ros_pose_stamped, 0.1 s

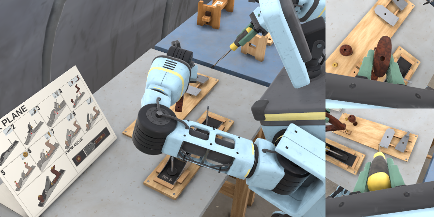R 421 -296 263, 53 38 -76, 57 -82 -1, 29. L 518 -21 196, 25 -52 -82, -90 -43 0, 24. Base. Camera -51 990 1025, 42 -65 -63, -84 -54 0
right_pose: {position: {x: 0.4206, y: -0.2961, z: 0.2631}, orientation: {x: -0.895, y: -0.282, z: -0.328, w: 0.108}}
right_gripper: {position: 0.0291}
left_pose: {position: {x: 0.5178, y: -0.0214, z: 0.1956}, orientation: {x: 0.806, y: -0.510, z: 0.256, w: 0.160}}
left_gripper: {position: 0.0238}
base: {forward: 0.0000, left: 0.0000, turn_left: 0.000}

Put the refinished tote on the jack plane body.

right_pose: {position: {x: 0.4206, y: -0.2961, z: 0.2633}, orientation: {x: -0.895, y: -0.281, z: -0.328, w: 0.107}}
right_gripper: {position: 0.0000}
left_pose: {position: {x: 0.4908, y: -0.0126, z: 0.2117}, orientation: {x: 0.729, y: -0.614, z: 0.230, w: 0.197}}
left_gripper: {position: 0.0003}
base: {forward: 0.0000, left: -0.0001, turn_left: 0.000}
